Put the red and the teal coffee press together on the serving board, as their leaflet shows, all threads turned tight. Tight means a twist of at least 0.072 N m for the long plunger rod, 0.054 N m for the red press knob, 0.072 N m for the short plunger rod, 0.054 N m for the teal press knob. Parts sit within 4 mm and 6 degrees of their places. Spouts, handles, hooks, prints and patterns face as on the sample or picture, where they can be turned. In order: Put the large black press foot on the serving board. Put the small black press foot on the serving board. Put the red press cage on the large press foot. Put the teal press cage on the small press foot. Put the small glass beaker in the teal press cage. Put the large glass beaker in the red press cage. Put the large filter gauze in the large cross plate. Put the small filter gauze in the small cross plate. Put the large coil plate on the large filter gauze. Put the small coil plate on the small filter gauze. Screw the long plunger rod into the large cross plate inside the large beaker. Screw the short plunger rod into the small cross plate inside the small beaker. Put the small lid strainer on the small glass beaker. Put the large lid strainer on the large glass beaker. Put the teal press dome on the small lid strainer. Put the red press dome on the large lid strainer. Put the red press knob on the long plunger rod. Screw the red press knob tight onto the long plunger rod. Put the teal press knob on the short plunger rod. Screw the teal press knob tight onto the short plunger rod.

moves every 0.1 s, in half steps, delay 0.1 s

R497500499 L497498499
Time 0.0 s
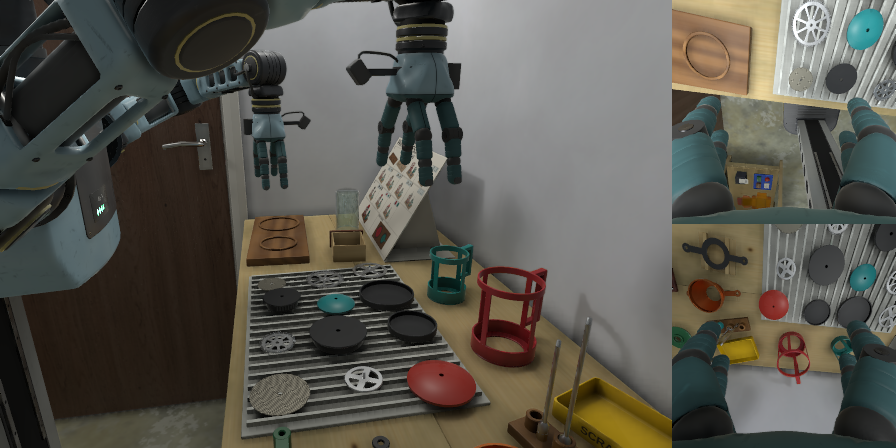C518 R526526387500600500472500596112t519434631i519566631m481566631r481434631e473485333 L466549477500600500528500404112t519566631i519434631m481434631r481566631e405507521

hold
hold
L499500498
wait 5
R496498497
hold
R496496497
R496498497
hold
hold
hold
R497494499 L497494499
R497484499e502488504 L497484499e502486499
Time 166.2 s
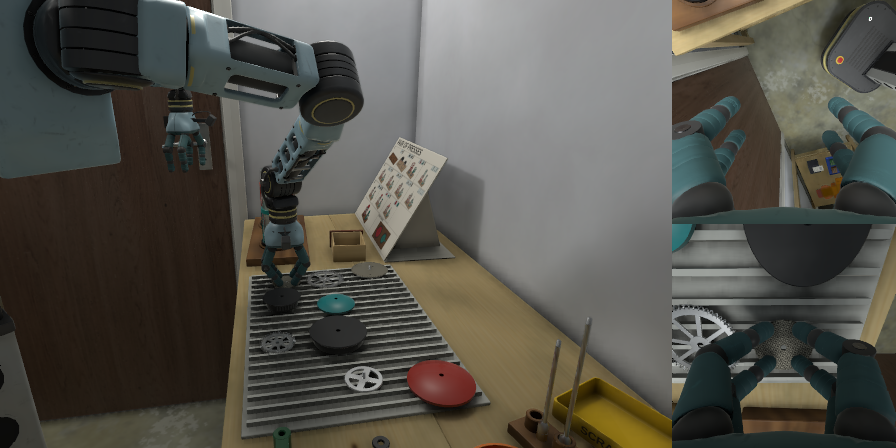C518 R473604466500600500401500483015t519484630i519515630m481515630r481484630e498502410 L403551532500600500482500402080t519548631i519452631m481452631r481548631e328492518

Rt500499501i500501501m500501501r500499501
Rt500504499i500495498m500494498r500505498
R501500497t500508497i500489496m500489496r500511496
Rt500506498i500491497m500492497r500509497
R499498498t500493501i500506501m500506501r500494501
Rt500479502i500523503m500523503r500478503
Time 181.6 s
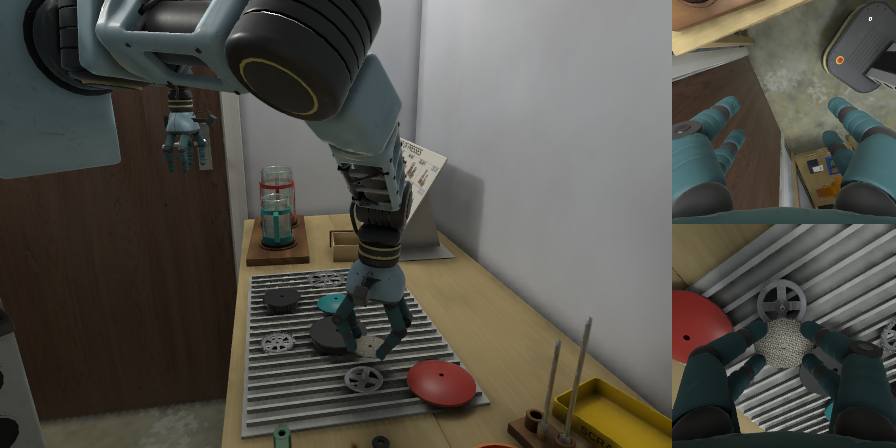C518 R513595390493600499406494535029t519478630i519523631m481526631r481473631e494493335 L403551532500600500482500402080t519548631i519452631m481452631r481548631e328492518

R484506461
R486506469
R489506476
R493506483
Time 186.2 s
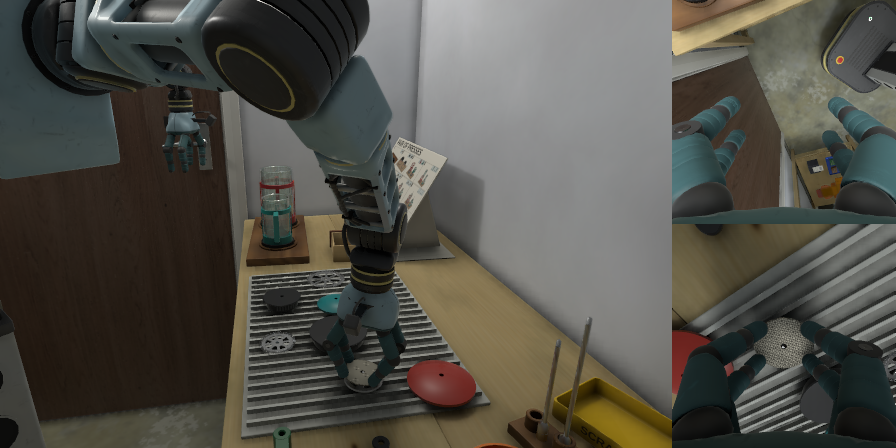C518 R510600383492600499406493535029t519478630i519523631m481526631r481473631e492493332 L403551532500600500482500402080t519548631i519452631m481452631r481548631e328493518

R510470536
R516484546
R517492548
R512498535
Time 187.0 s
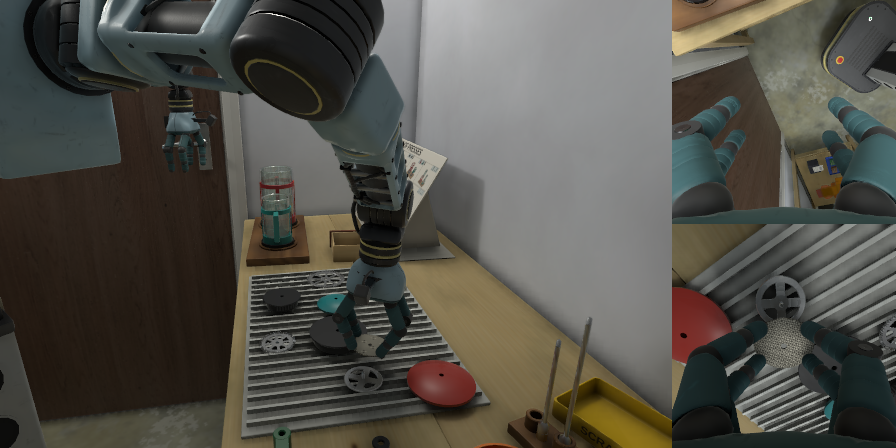C518 R513595392492600499406493535029t519478630i519523631m481526631r481473631e495494336 L403551532500600500482500402080t519548631i519452631m481452631r481548631e328492518

hold
R494500485
R489502472499500498500
R486504465
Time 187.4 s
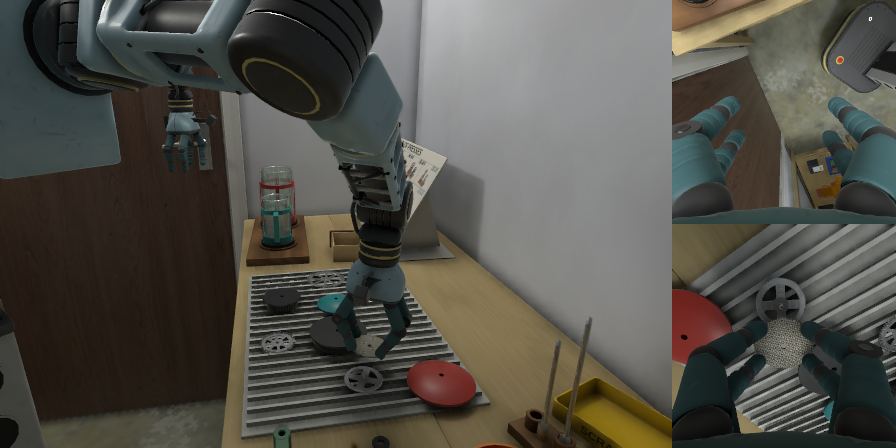C518 R513595391492600499406493535029t519478630i519523631m481526631r481473631e494493336 L403551532500600500482500402080t519548631i519452631m481452631r481548631e328492518

R486504465
R487504468
R490504473
R491504480
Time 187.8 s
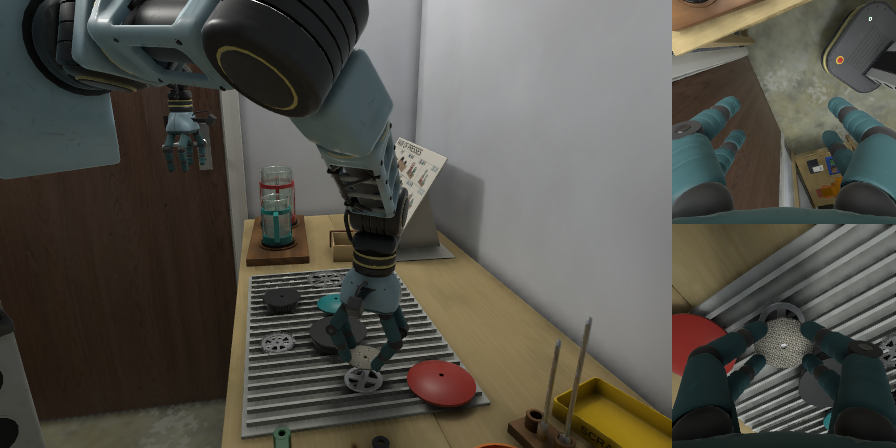C518 R511596385493600499406493535029t519478630i519523631m481526631r481473631e491492332 L403551532500600500482500402080t519548631i519452631m481452631r481548631e328492518

R493504483
R493504488
R495506491
R497510495
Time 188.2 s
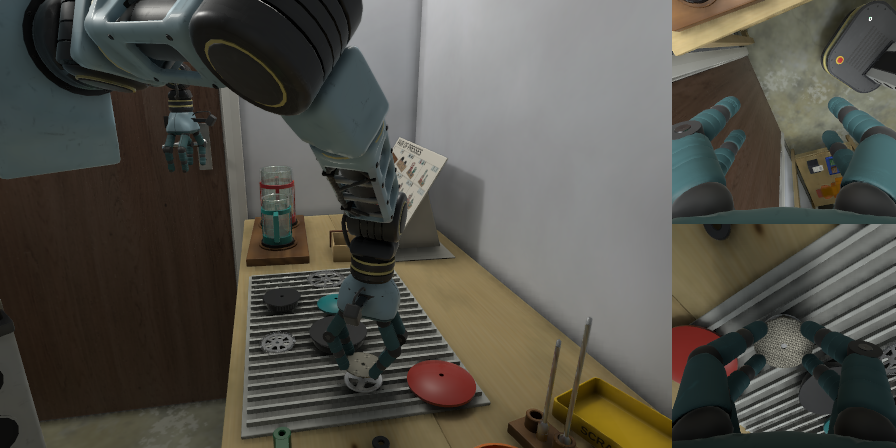C518 R510597382492600499406493535029t519478630i519523631m481526631r481473631e490492330 L403551532500600500482500402080t519548631i519452631m481452631r481548631e328492518

R498516496
R499520498
R497520499
R498512501
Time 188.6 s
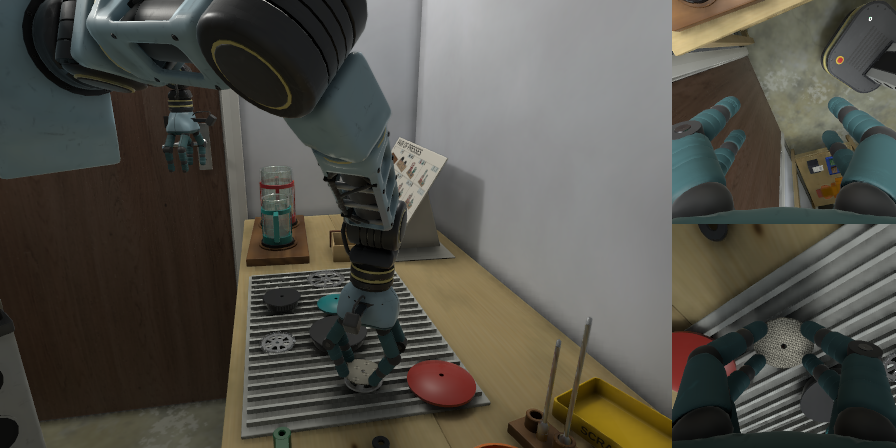C518 R510600382492600499406493535029t519478630i519523631m481526631r481473631e491492331 L403551532500600500482500402080t519548631i519452631m481452631r481548631e328492518

hold
hold
R499504498
hold
hold
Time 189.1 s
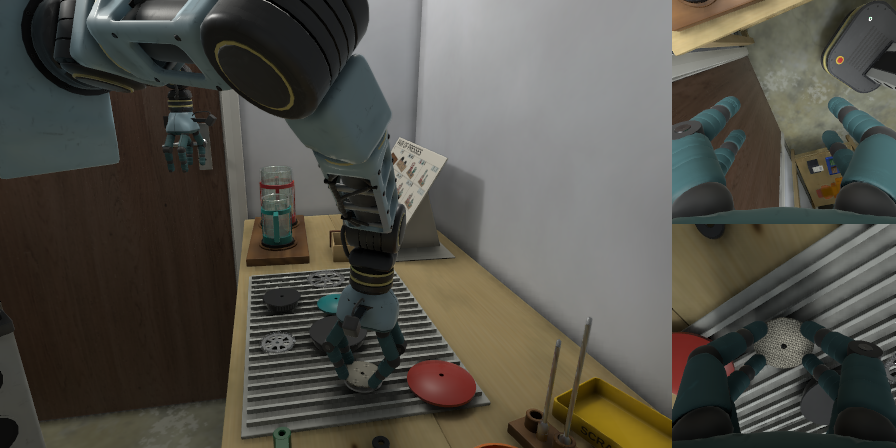C518 R510601382493600499406494535029t519478630i519523631m481526631r481473631e492493332 L403551532500600500482500402080t519548631i519452631m481452631r481548631e328492518

R498486501
R500468504
R506462520
R510470536
R514484547
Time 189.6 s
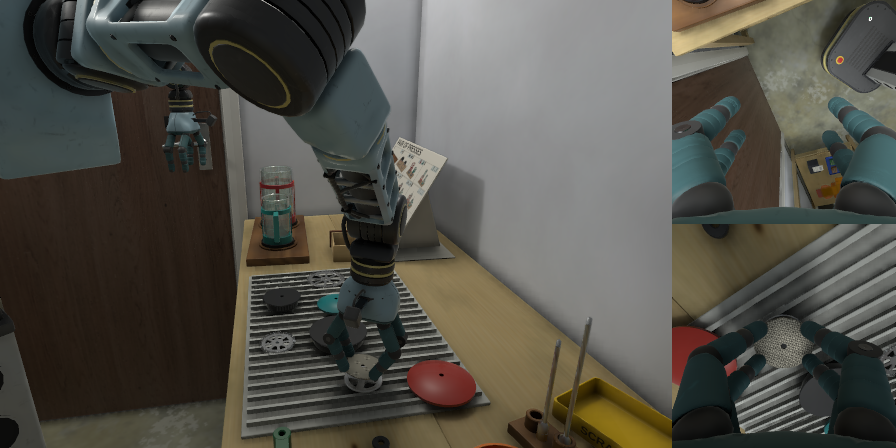C518 R510597383493600499406493535029t519478630i519523631m481526631r481473631e490492331 L403551532500600500482500402080t519548631i519452631m481452631r481548631e328492518

R517494548
R512498535
hold
hold
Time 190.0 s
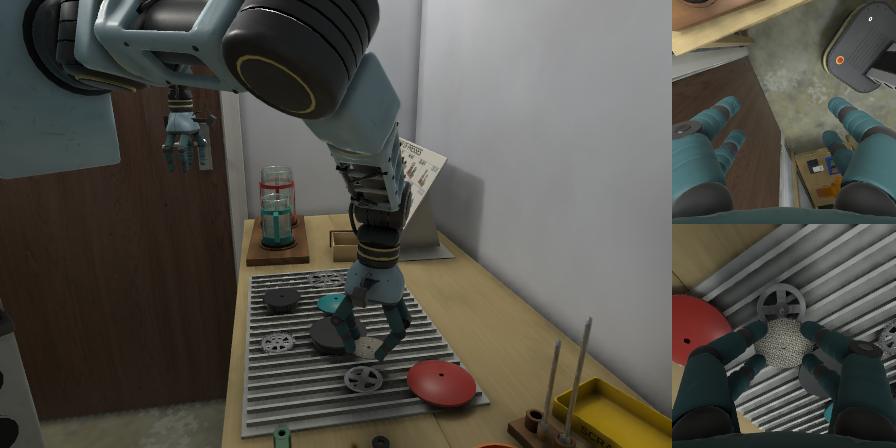C518 R513595391492600498406493535029t519478630i519523631m481526631r481473631e494493335 L403551532500600500482500402080t519548631i519452631m481452631r481548631e328492518

hold
hold
hold
R494504485502500495500
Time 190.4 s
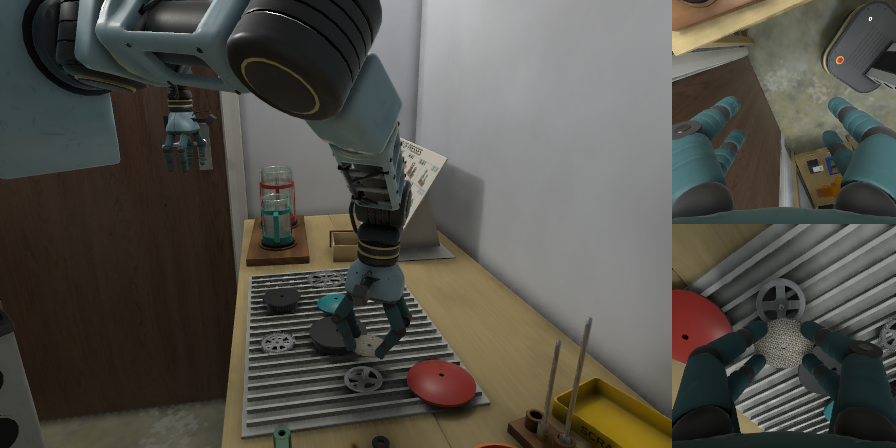C518 R513595391492600499406493535029t519478630i519523631m481526631r481473631e494493336 L403551532500600500482500402080t519548631i519452631m481452631r481548631e328492518

R488506470502500492500
R485510463503500489500
R484510466504500491500
R486512474504500491500e480498479
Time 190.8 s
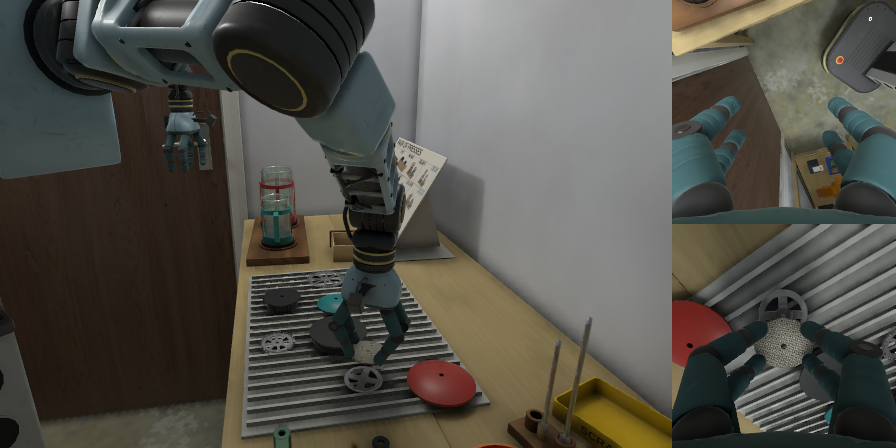C518 R512596387496600500406497535029t519478630i519523631m481526631r481473631e492492333 L403551532500600500482500402080t519548631i519452631m481452631r481548631e328492518

R490510478e483502486
R491510484502500495500
R494510489
R496516493
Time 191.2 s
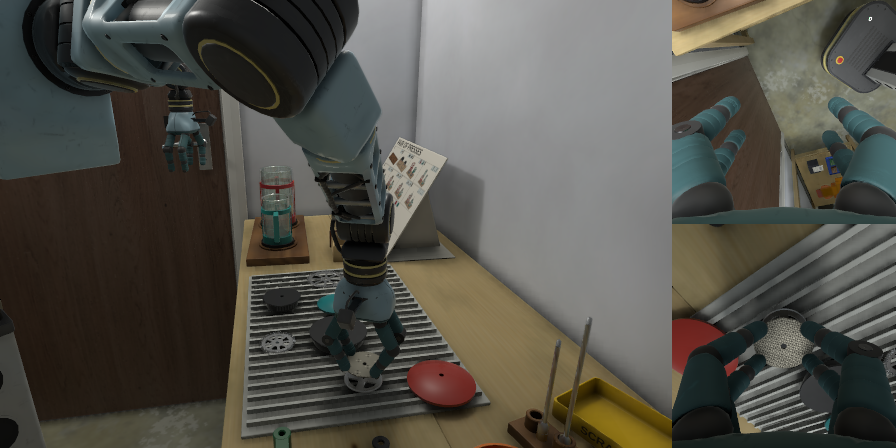C518 R510598383501600501406500535029t519478630i519523631m481526631r481473631e489492329 L403551532500600500482500402080t519548631i519452631m481452631r481548631e328492518

R498518496
R499520498
R497520499
R497514499
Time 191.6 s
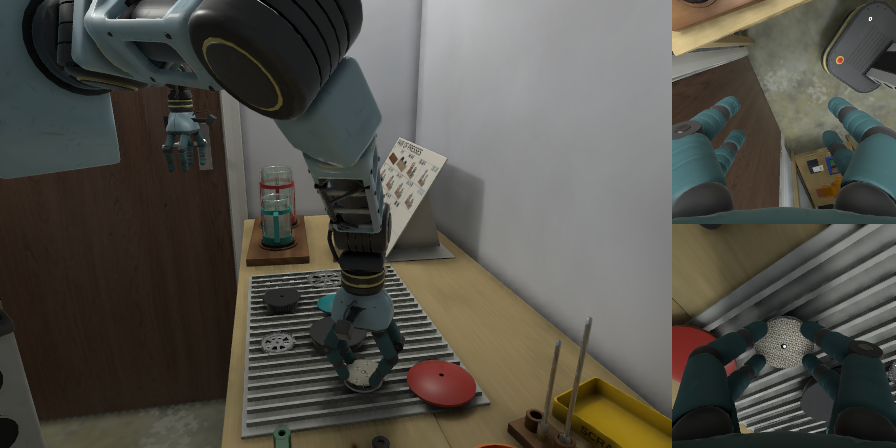C518 R510601383501600502406501535029t519478630i519523631m481526631r481473631e490493330 L403551532500600500482500402080t519548631i519452631m481452631r481548631e328492518

hold
hold
hold
Ri500490497r500514496
Rt499502499i500495498m500491497r500509497
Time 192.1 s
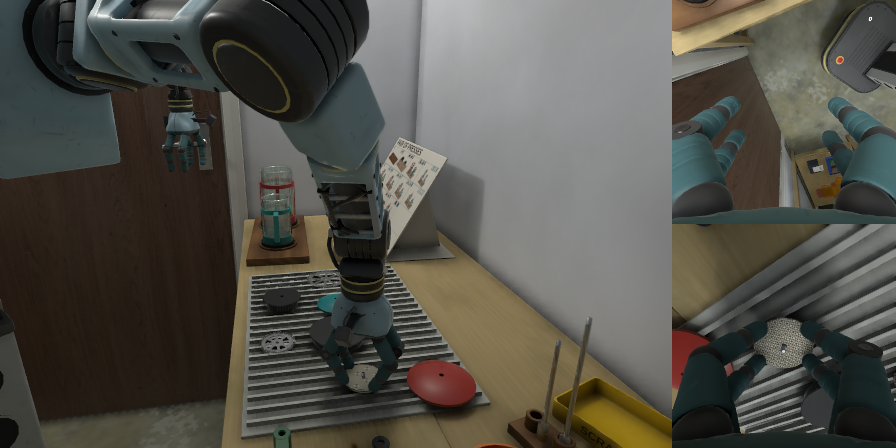C518 R510603383501600502406501535029t519478630i519523631m481526631r481473631e491493332 L403551532500600500482500402080t519548631i519452631m481452631r481548631e328492518

Rt499494500i500505500m500501499r500500499
Rt499488501i500511501m500508500r500493500
Rt500488501i500513501m500509500r500492500
hold
Ri500504500
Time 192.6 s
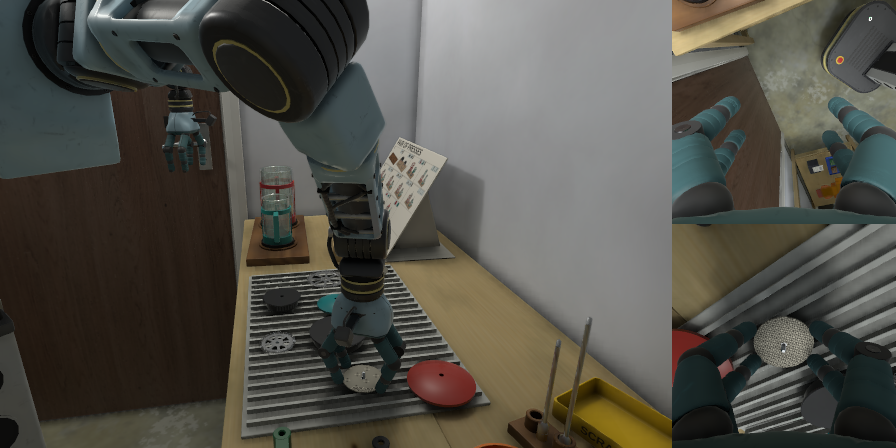C518 R510603383501600502406501535050t519466631i519533631m481533631r481467631e491493332 L403551532500600500482500402080t519548631i519452631m481452631r481548631e328492518

Rm500501500
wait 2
R499470503499498498500t500512500i500488500m500488500r500512500
R496442514496494497500
R492436548493484495500t500512500i500488500m500488500r500512500
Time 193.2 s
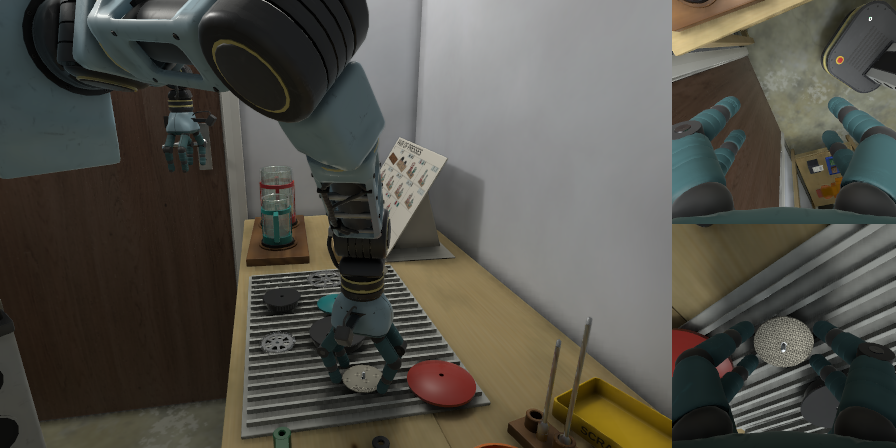C518 R510602383501600501406501534049t519467631i519533631m481533631r481467631e491493331 L403551532500600500482500402080t519548631i519452631m481452631r481548631e328492518

R485452585489474492500t500502500i500495500m500495500r500505500
R481472617484464491500t500508498i500488497m500489497r500511497
R479486629481458490500t500505500i500495500m500496500r500504500
R479492634478454489500m500497500r500504500
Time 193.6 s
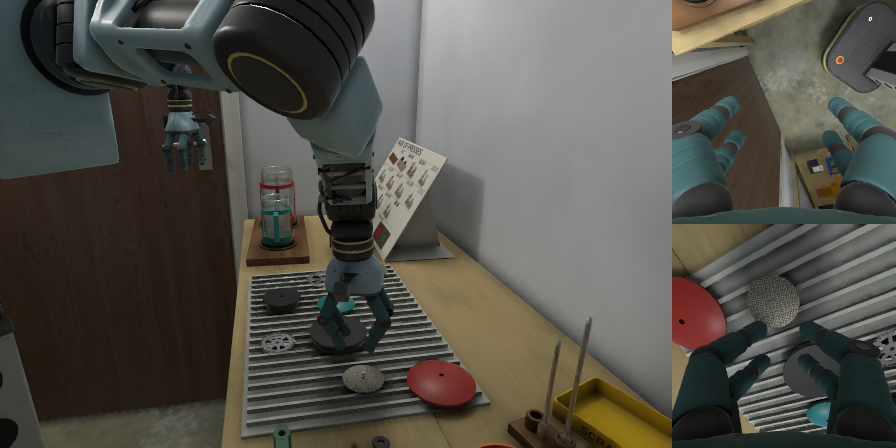C518 R508593395505600496403506521026t519478631i519520631m481521630r481479630e495494336 L403551532500600500482500402080t519548631i519452631m481452631r481548631e328492518

R478494632476452490500t500507498i500488496m500489497r500511497
R475494631473450492500t500501500i500500501m500499501r500501501
R475494631471450493500i500502500e527520676
R476494633470450495500i500505502e508516680
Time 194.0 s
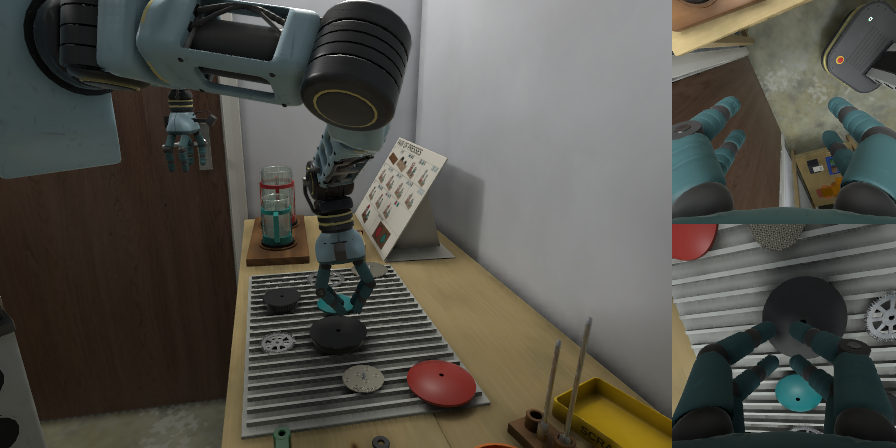C518 R505592418514598484401513492010t519486630i519512629m481513629r481487629e506499362 L403551532500600500482500402080t519548631i519452631m481452631r481548631e328492518

R476494633470450495500
R476494633471452497500
R475494631471456497500
R475494627473460501500
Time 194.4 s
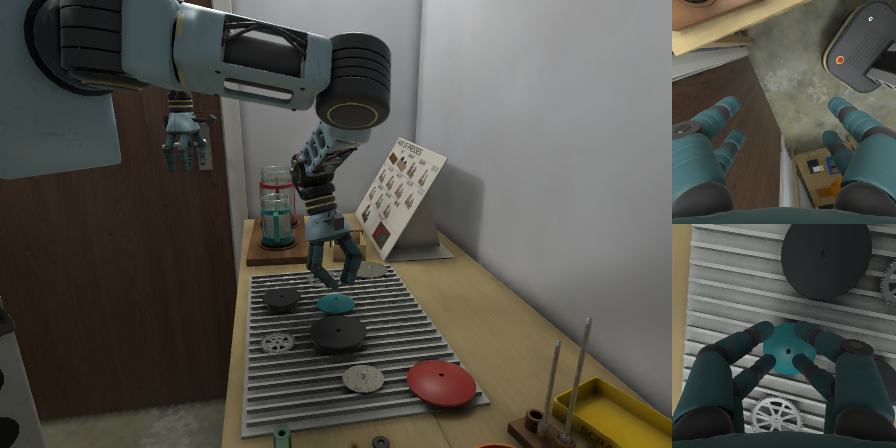C518 R502592441523593471409510461017t519483631i519517631m481516631r481484631e505502392 L403551532500600500482500402080t519548631i519452631m481452631r481548631e328493518

R476496620476466502500
R479496604482472501500
R483496582487480500500
R490498549
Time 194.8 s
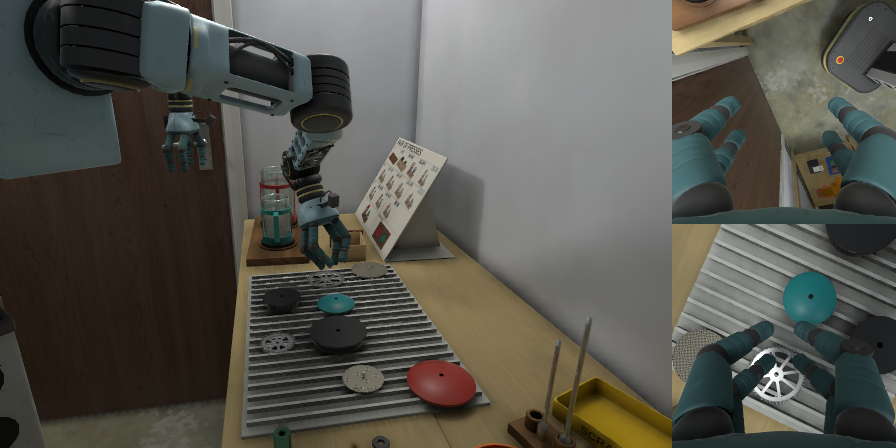C518 R498591462529588462419502441017t519483631i519517631m481516631r481484631e493506416 L403551532500600500482500402080t519548631i519452631m481452631r481548631e328493518

hold
R500500504
hold
hold
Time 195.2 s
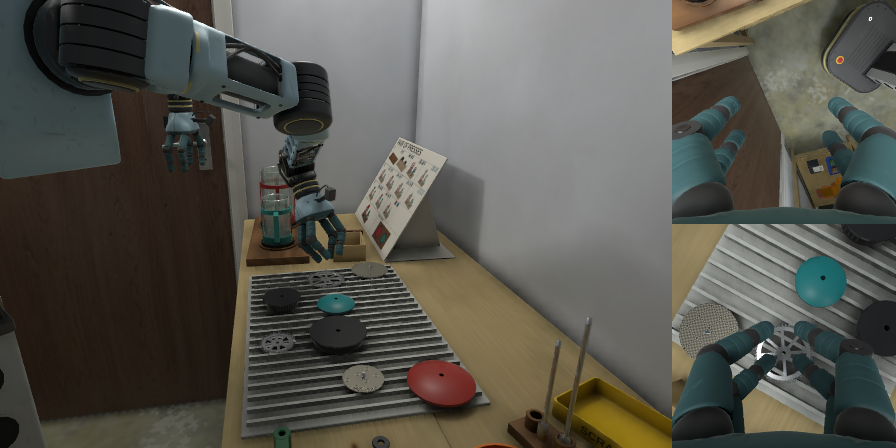C518 R496591468531586461422500438017t519483631i519517631m481516631r481484631e487507422 L403551532500600500482500402080t519548631i519452631m481452631r481548631e328493518

hold
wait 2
R503498494
hold
hold
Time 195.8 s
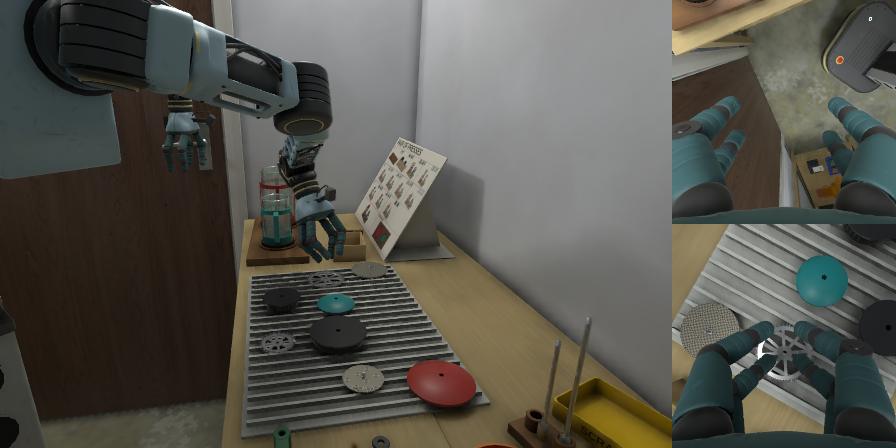C518 R497591469531587461422500437017t519483631i519517631m481516631r481484631e487507422 L403551532500600500482500402080t519548631i519452631m481452631r481548631e328493518

hold
R501500497500498500500
hold
hold
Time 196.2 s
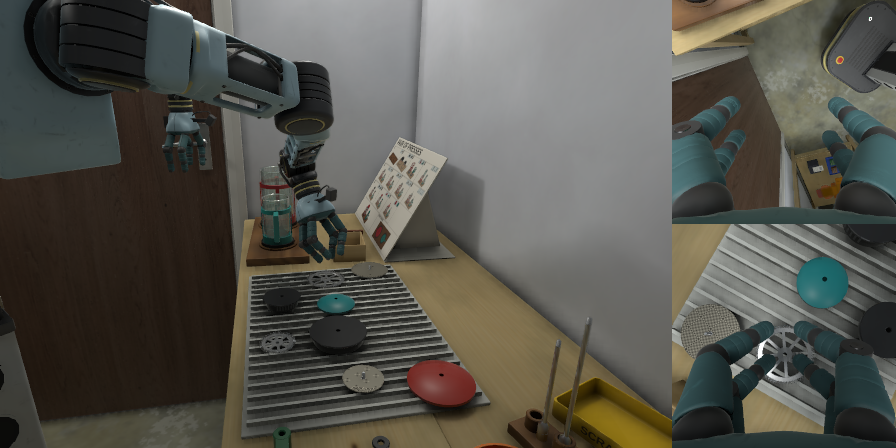C518 R497591468531587461422500437017t519483631i519517631m481516631r481484631e488507422 L403551532500600500482500402080t519548631i519452631m481452631r481548631e328493518

R499504498500478500500
R500508500500456500500
R500510500500446500500
R500512500500448500500
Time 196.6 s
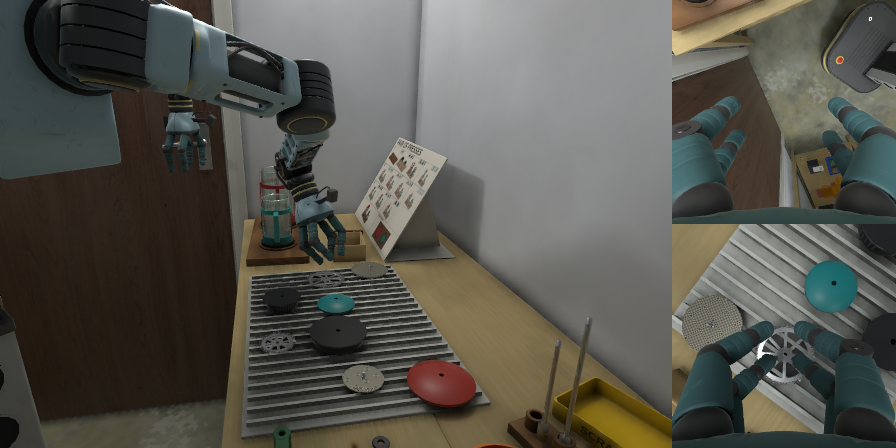C518 R497592469537586466433500426017t519483631i519517631m481516631r481484631e488507421 L403551532500600500482500402080t519548631i519452631m481452631r481548631e328493518

R500512500500456500500
R500512500500464500500
R500512500500476500500
R499514498503484501500
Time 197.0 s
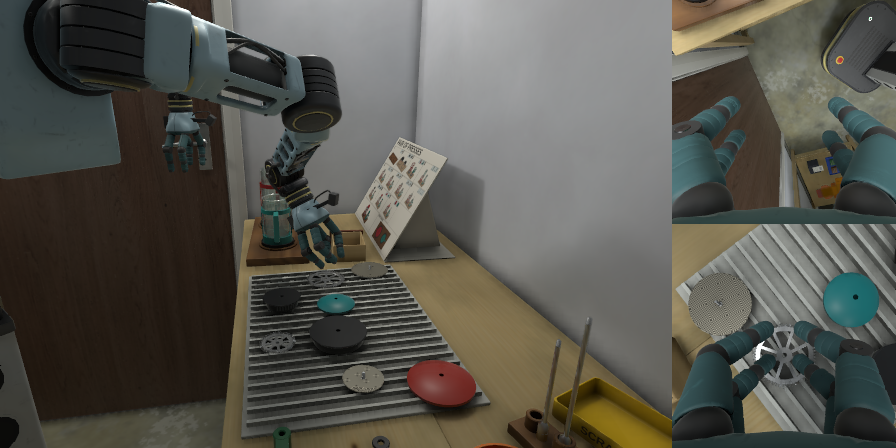C518 R497594469545586477454500411017t519483631i519517631m481516631r481484631e490506419 L403551532500600500482500402080t519548631i519452631m481452631r481548631e328493518

R501520497
R501528497
R501534497500500500500
R499536498
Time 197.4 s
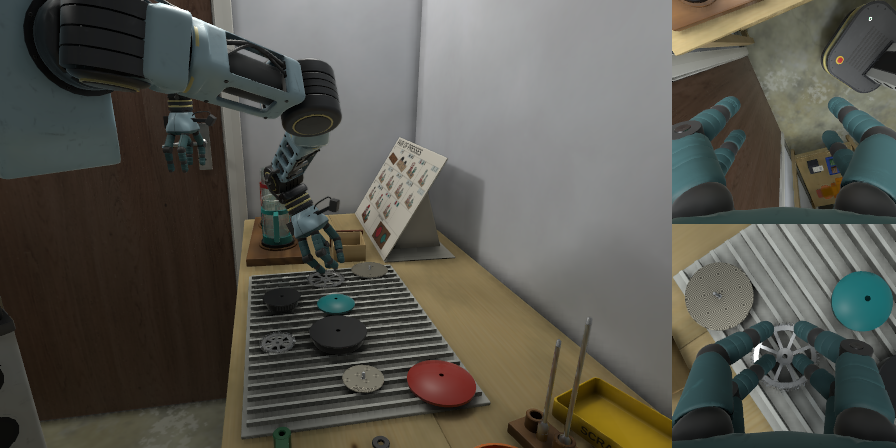C518 R498598469546587480459500409017t519483631i519517631m481516631r481484631e490507419 L403551532500600500482500402080t519548631i519452631m481452631r481548631e328493518

R499524498
hold
hold
hold
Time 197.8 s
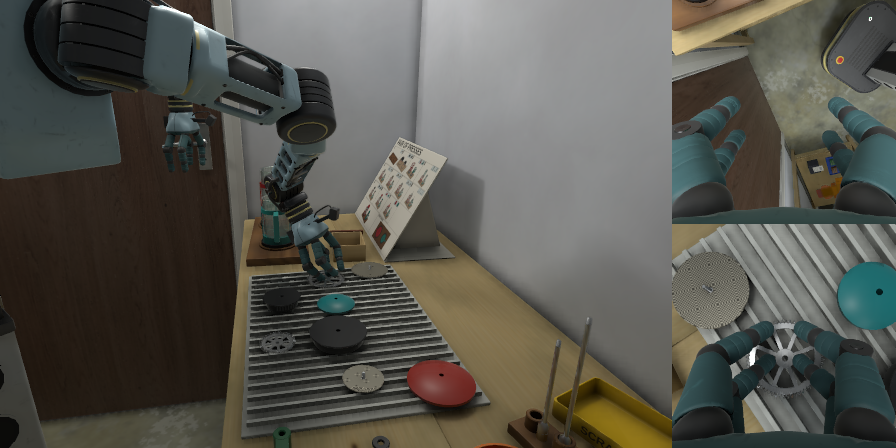C518 R497602469546587479459500409017t519483631i519517631m481516631r481483631e488510420 L403551532500600500482500402080t519548631i519452631m481452631r481548631e328493518

Rt500504500i500494500m500495500r500505500
hold
Rt500505500i500494500m500495500r500505500
Rt500505500i500494500m500495500r500506500
Rt500505500i500494500m500495500r500505500
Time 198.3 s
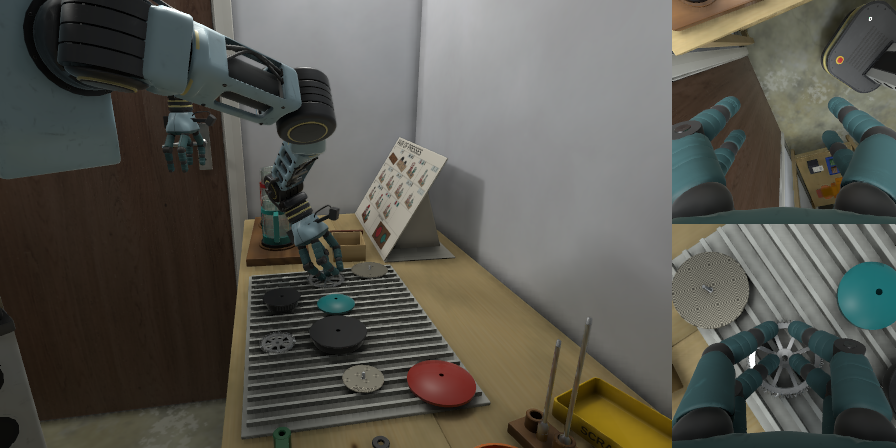C518 R497602469546587479459500409006t519488631i519511631m481512631r481488631e488510420 L403551532500600500482500402080t519548631i519452631m481452631r481548631e328493518

Rt500505500i500494500m500495500r500506500
Rt500505500m500494499r500506499
Rt500501499i500497498m500496498r500505498
Rt500502499i500494497m500493497r500507497
hold
R500502496t500502499i500495498r500507497
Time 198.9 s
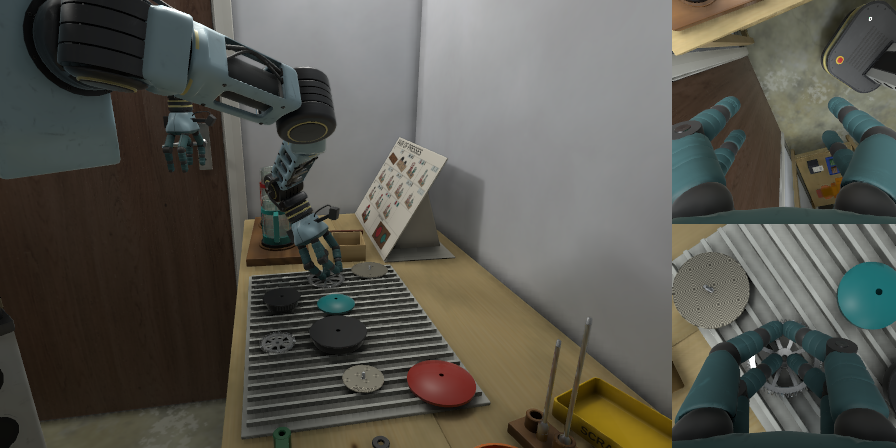C518 R497602470546587480459500409000t519492631i519505631m481510632r481490632e488510420 L403551532500600500482500402080t519548631i519452631m481452631r481548631e328493518

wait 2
R506478499501490502500
R513456502499478503500
R525450509500460504500
R535460515501444506500
R543476518503434505500
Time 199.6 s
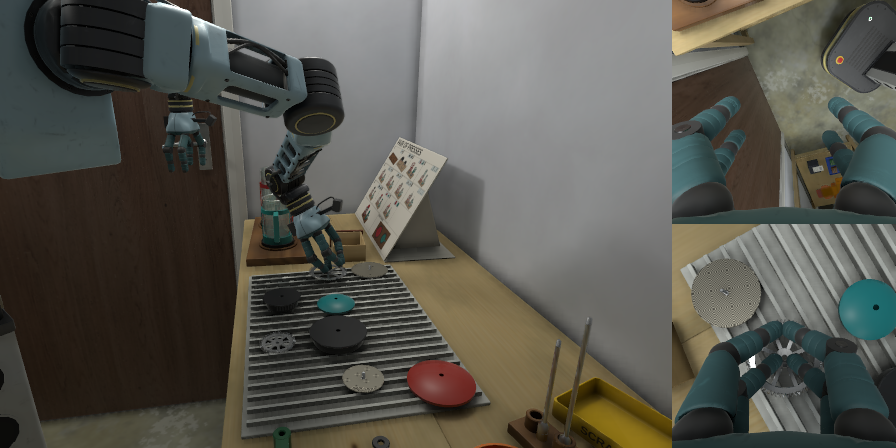C518 R499596470546587485469500405000t519492631i519505631m481510632r481490632e492506417 L403551532500600500482500402080t519548631i519452631m481452631r481548631e328493518

R546484518502430504500
R547490520502430499500e523472472
R548492522503432496500
R545500521502438495500
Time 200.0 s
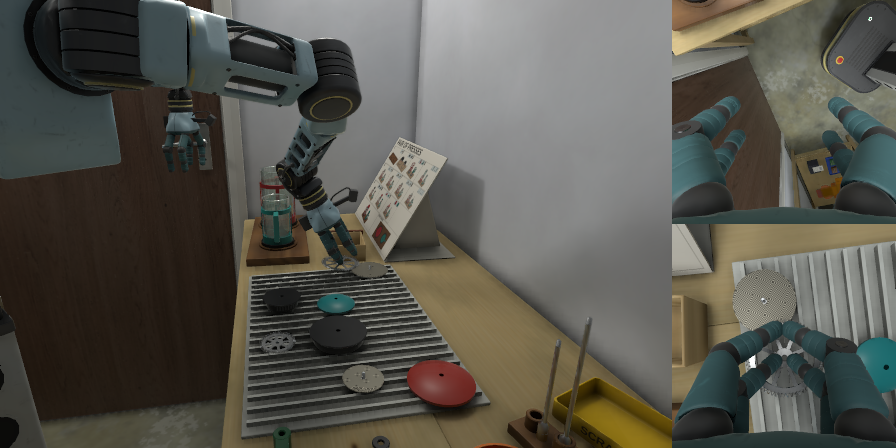C518 R507593475546588504509500400000t519492631i519505631m481510632r481490632e497500411 L403551532500600500482500402080t519548631i519452631m481452631r481548631e328492518

R541508517501450493500i500496498
R526510511502468495500
hold
hold
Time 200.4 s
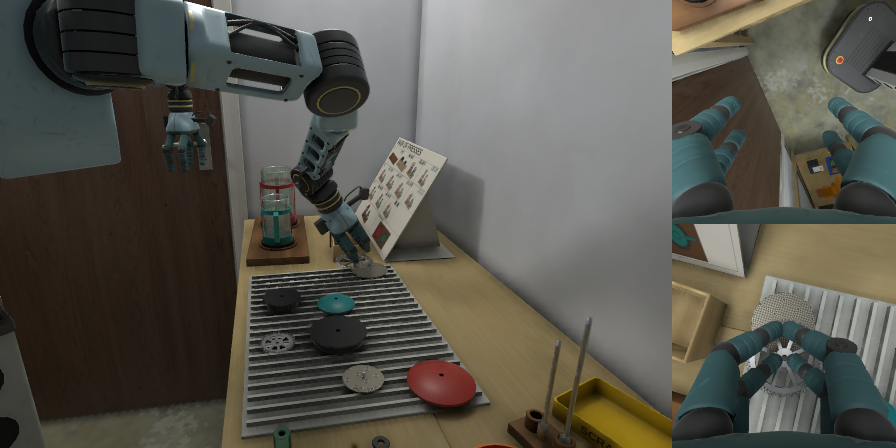C518 R514594479546587519540500408000t519492631i519505631m481510632r481490632e499498408 L403551532500600500482500402080t519548631i519452631m481452631r481548631e328492518

R501498497
hold
hold
hold
R514502504t500501499
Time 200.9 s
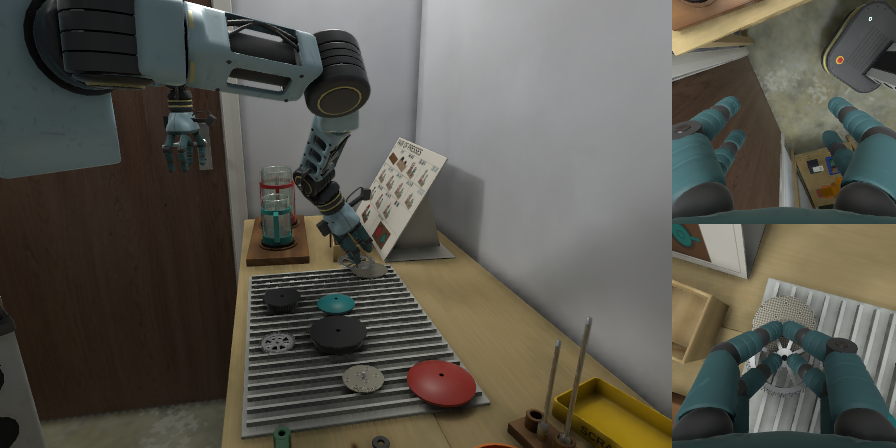C518 R515594479545587521542500409000t519492631i519505631m481510632r481490632e500499408 L403551532500600500482500402080t519548631i519452631m481452631r481548631e328492518

R525506509502500499500i500497498
R532506512503500496500
R531506511t500502499
R525506509503500496500
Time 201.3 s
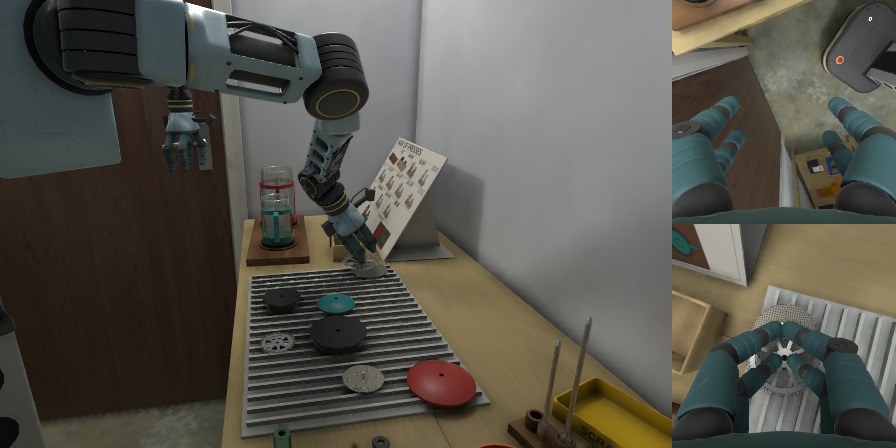C518 R518595480546586521542500409000t519492630i519505630m481510632r481490632e499500409 L403551532500600500482500402080t519548631i519452631m481452631r481548631e328492518

R520506507504500498500
R514506504
R510508502
R504512500e496520500
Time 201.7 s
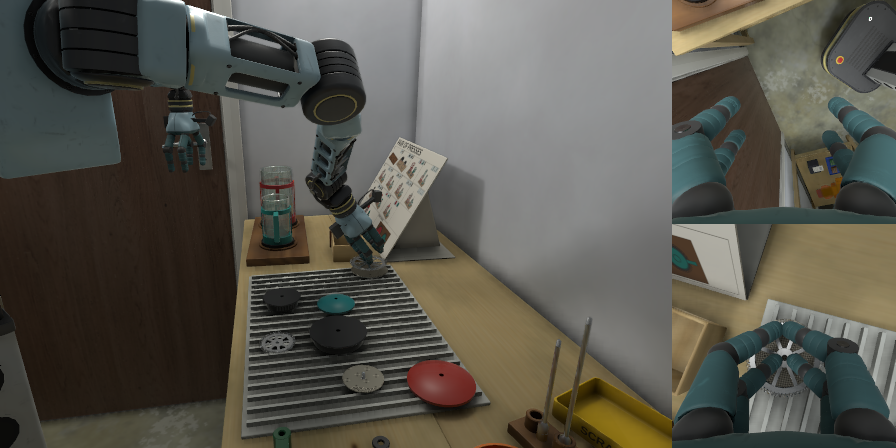C518 R522596482547585522542501409000t519492630i519505630m481510632r481490632e498501410 L403551532500600500482500402080t519548631i519452631m481452631r481548631e328492518

R502514499e495526496
R501516497
R500516496
R499512498
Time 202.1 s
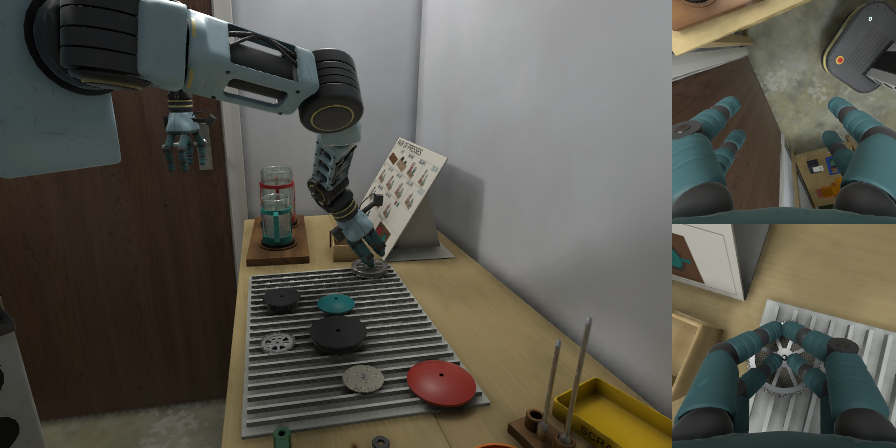C518 R523599482547585523542501409000t519492630i519505630m481510632r481490632e498505409 L403551532500600500482500402080t519548631i519452631m481452631r481548631e328492518

hold
hold
hold
hold
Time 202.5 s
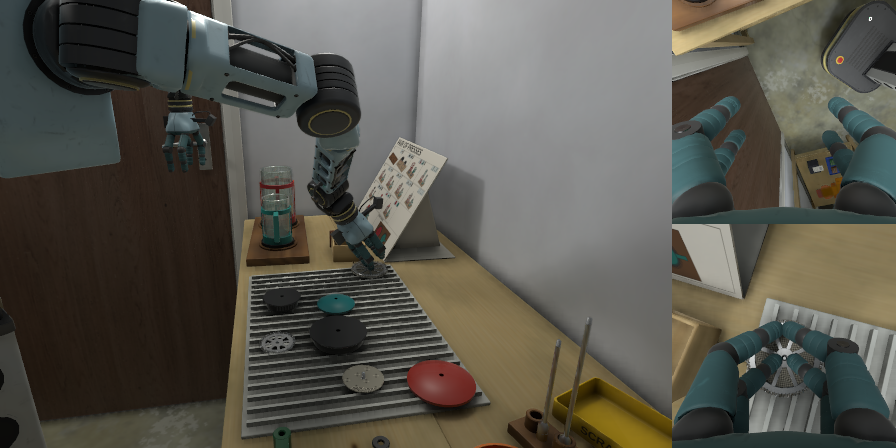C518 R523600483547585523542501409000t519492630i519505630m481510632r481490632e497506409 L403551532500600500482500402080t519548631i519452631m481452631r481548631e328492518

hold
Rt500499500i500500499m500496498r500504498
Rt500495501i500506501m500501499r500498499
Rt500493501i500509501m500505499r500495499
Ri500509501m500506500r500494500
Rm500506500r500494500
Rm500505501r500495500
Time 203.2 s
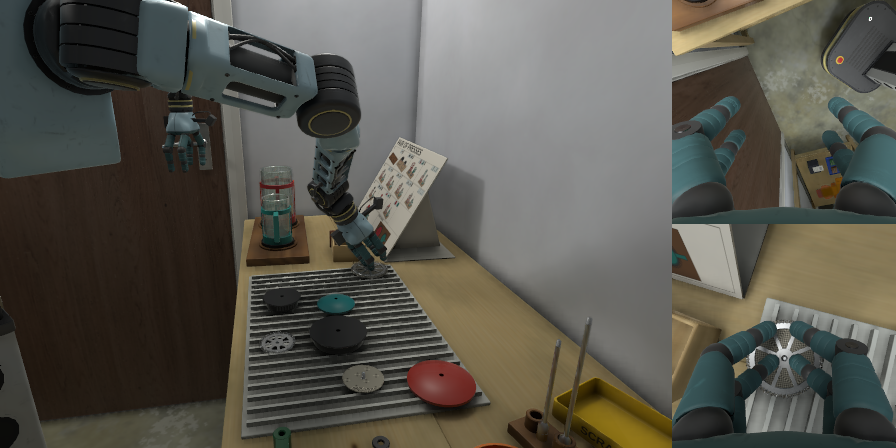C518 R523600483547585523542501409012t519485631i519514631m481514631r481487631e497506410 L403551532500600500482500402080t519548631i519452631m481452631r481548631e328492518

Ri500501500r500496500
Rr500499500
Rr500501500
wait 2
R500468496501504502500t500498500i500501500m500504501r500499500
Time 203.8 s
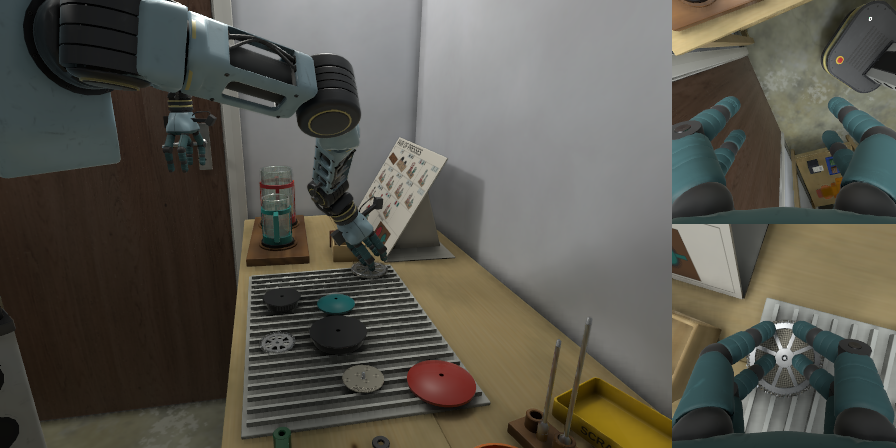C518 R523600483547585523542501409014t519485631i519516631m481516631r481484631e497506410 L403551532500600500482500402080t519548631i519452631m481452631r481548631e328492518

R495438491503510505500r500499500
R481424469509530516500i500501500m500501500
R464436442513550529500
R452460424515566537500m500498500
